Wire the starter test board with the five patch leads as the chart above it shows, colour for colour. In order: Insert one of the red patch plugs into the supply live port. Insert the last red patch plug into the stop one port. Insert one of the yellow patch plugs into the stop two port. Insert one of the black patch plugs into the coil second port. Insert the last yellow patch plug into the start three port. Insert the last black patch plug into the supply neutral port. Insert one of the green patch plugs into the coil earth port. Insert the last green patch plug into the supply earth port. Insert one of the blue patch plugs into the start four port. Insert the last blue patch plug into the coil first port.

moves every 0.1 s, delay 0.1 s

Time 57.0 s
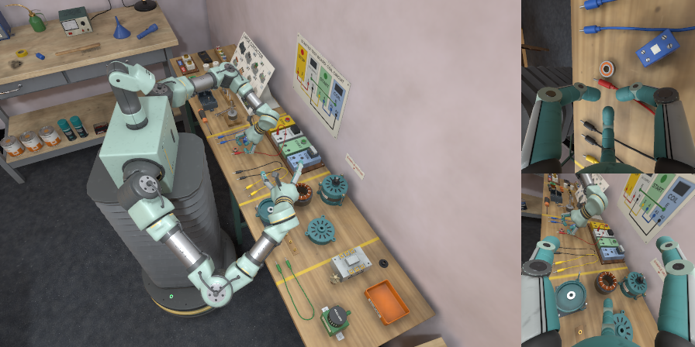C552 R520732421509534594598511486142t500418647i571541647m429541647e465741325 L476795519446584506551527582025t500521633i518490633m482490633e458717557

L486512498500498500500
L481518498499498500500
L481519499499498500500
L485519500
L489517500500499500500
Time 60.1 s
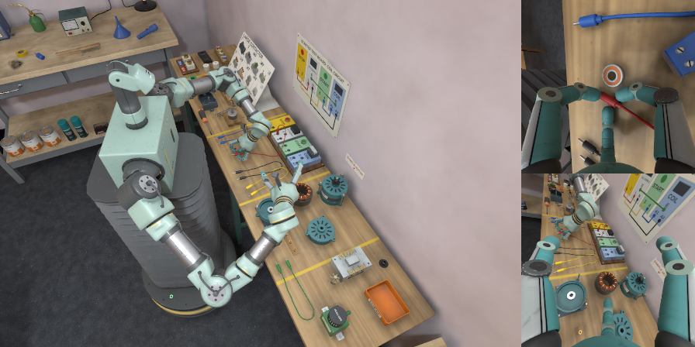C552 R520732421509534594598511486142t500418647i571541647m429541647e465741325 L468806517446584507552527581025t500520632i518490633m483489633e455723557

hold
Lm499501500
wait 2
Lt500495501i495502500m504503501
hold
Lt500495500i495503500m504503500
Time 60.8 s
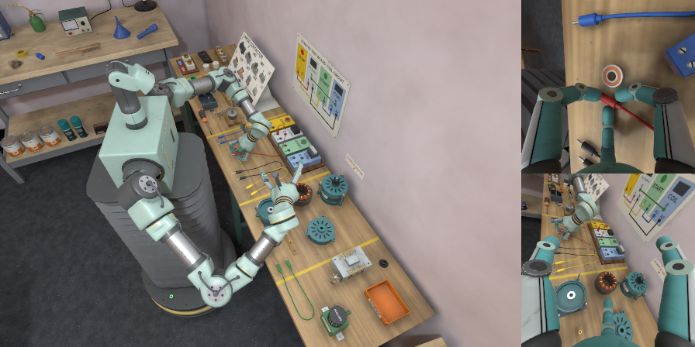C552 R520732421509534594598511486142t500418647i571541647m429541647e465741325 L468806517447584507552526581018t500517633i515491633m485491633e455723557

Lt500496500i495503500m504503500
Lt500501500i499501500m501501500
Lt500499499i497502498m503502498
Lt500498497i496503497m505503496
Li497502498
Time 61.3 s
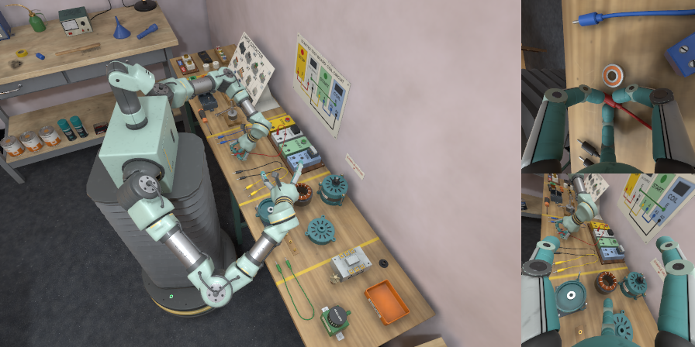C552 R520732421509534594598511486142t500418647i571541647m429541647e465741325 L468806517446584507552527581013t500515632i511493631m488492633e455723557

hold
Lt500498499i499501500m504503497
L499501501i500500501
hold
hold
